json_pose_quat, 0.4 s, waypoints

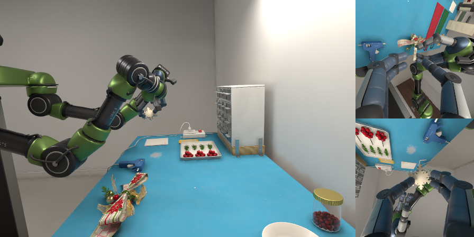R 689 -27 271, -20 71 -67, -93 -35 -9, 31, tips 0 -8 145, 12 40 147, -12 40 147. L 691 44 319, -10 -69 -72, 14 -73 67, 29, tips 0 24 146, 12 -22 147, -12 -22 147. Camera 808 -790 364, -3 99 -17, 100 2 -6
{"right": {"position": [0.689, -0.027, 0.271], "rotation": [0.263, -0.762, 0.507, 0.306], "gripper": 0.031, "thumb": [0.000, -0.008, 0.145], "index": [0.012, 0.040, 0.147], "middle": [-0.012, 0.040, 0.147]}, "left": {"position": [0.691, 0.044, 0.319], "rotation": [0.368, 0.926, 0.048, -0.074], "gripper": 0.029, "thumb": [0.000, 0.024, 0.146], "index": [0.012, -0.022, 0.147], "middle": [-0.012, -0.022, 0.147]}}

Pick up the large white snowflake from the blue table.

{"right": {"rotation": [0.263, -0.761, 0.508, 0.306], "gripper": 0.017, "thumb": [0.000, 0.000, 0.141], "index": [0.012, 0.032, 0.145], "middle": [-0.012, 0.032, 0.145]}, "left": {"position": [0.681, 0.013, 0.288], "rotation": [0.371, 0.924, 0.048, -0.077], "gripper": 0.019, "thumb": [0.000, 0.017, 0.144], "index": [0.012, -0.017, 0.145], "middle": [-0.012, -0.017, 0.145]}}
